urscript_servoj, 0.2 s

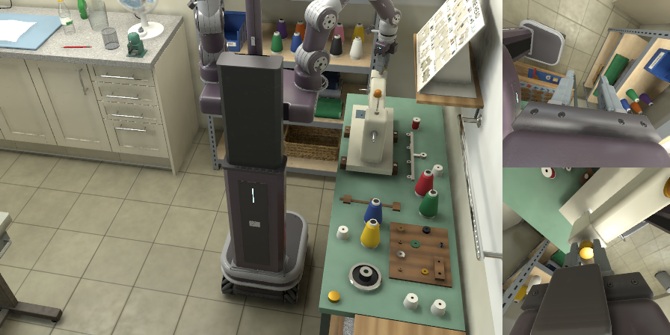R joints 50 11 25 104 0 39 68, 285 -457 309, 0 0 -100, -88 47 0, 27. L joints 14 -18 12 131 0 47 -92, 295 249 425, 14 4 -99, 97 21 14, 44. Torso joints 835. Base. Camera -1598 -351 1418, 72 18 -67, 21 -98 -4
servoj([0.8716, 0.1942, 0.4448, 1.8204, -0.0017, 0.6867, 1.1914]) # right
rq_move(182) # right
servoj([0.2523, -0.3093, 0.2018, 2.2819, -0.0039, 0.8250, -1.6035]) # left
rq_move(136) # left
set_torso([0.835])
set_base([0.000, 0.000, 0.0000])

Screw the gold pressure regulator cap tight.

servoj([0.8627, 0.1939, 0.4457, 1.8183, -0.0111, 0.6883, 1.6612]) # right
rq_move(255) # right
servoj([0.2524, -0.3068, 0.2023, 2.2801, -0.0039, 0.8244, -1.6036]) # left
set_base([0.000, 0.000, 0.0003])
